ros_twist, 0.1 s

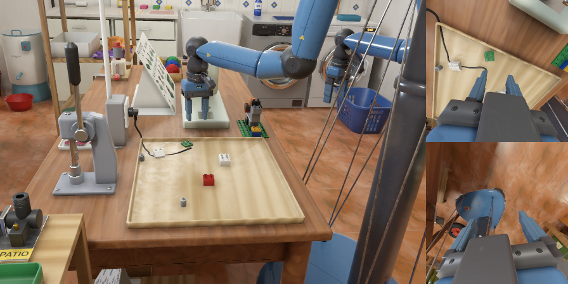R 253 -222 882, 0 0 -100, 0 -100 0, 94. L 439 330 879, 0 0 -100, -41 -91 0, 44. Base. Camera -458 1115 1353, 65 -63 -43, -68 -73 4

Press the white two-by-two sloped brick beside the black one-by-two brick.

right_twist: {linear: {x: 0.000, y: 0.000, z: 0.000}, angular: {x: 0.00, y: 0.00, z: 0.00}}
right_gripper: {position: 0.094}
left_twist: {linear: {x: 0.038, y: 0.262, z: -0.073}, angular: {x: -0.01, y: 0.04, z: 0.25}}
left_gripper: {position: 0.044}
cmd_vel: {linear: {x: 0.000, y: 0.000}, angular: {z: 0.00}}
